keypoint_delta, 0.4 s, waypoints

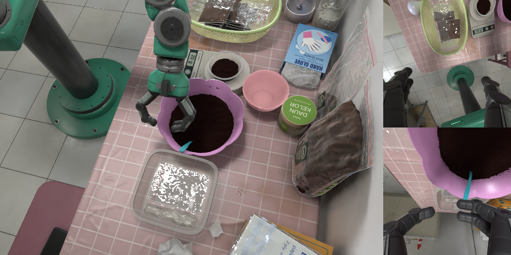R -116 615 276, -18 79 -59, 98 9 -19, 36, tips 0 -29 129, 12 24 131, -12 24 131. L -91 383 800, 0 100 0, -54 0 -84, 126, tips 0 75 145, 12 -74 147, -12 -74 147. Camera 747, -8 91 40, 100 8 0

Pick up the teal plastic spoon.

R554538519495492497469485487t500508500i500496500m500496500 L500500500
